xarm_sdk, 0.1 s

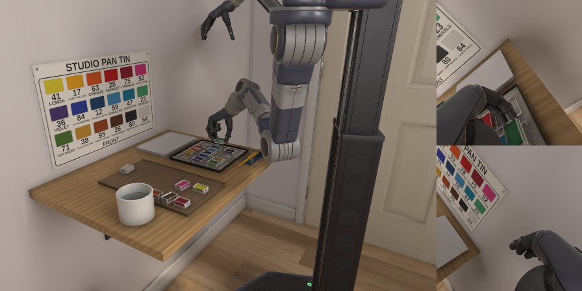R 366 -383 409, 0 0 -100, 100 0 0, 96, tips 15 -12 123, 21 106 124, 4 106 125, -13 107 122, -28 104 102. L 324 -205 47, 1 0 -100, -94 35 -1, 34, tips 15 -22 124, 24 -71 125, 6 -72 125, -10 -42 56, -22 -42 51. Base. Camera 117 965 495, 17 -91 -37, -98 -18 0
right.set_servo_cartesian([365.9, -383.4, 409.0, -179.9, -0.1, 90.0])
right.set_gripper_position(850)
right.move_thumb(14.9, -12.0, 123.1)
right.move_index(21.1, 105.6, 124.2)
right.move_middle(3.9, 106.3, 125.3)
right.move_ring(-12.6, 106.7, 121.6)
right.move_little(-28.1, 104.4, 102.2)
left.set_servo_cartesian([324.4, -205.2, 47.2, -179.2, 0.1, -110.7])
left.set_gripper_position(303)
left.move_thumb(15.1, -22.3, 124.1)
left.move_index(24.2, -71.4, 125.2)
left.move_middle(6.1, -71.7, 124.8)
left.move_ring(-10.0, -42.1, 56.0)
left.move_little(-22.0, -42.2, 51.0)
base.move(0.0, 0.0, 0.0)

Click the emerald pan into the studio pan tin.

right.set_servo_cartesian([365.8, -383.4, 409.0, -179.9, -0.1, 90.0])
left.set_servo_cartesian([324.9, -204.9, 44.5, -179.2, 0.1, -110.7])
left.set_gripper_position(172)
left.move_thumb(17.5, -49.5, 115.7)
left.move_index(21.9, -57.1, 121.1)
left.move_middle(6.1, -58.3, 119.9)
left.move_ring(-10.5, -41.6, 56.7)
left.move_little(-21.6, -42.2, 50.8)
base.move(-0.1, 0.1, 0.0)
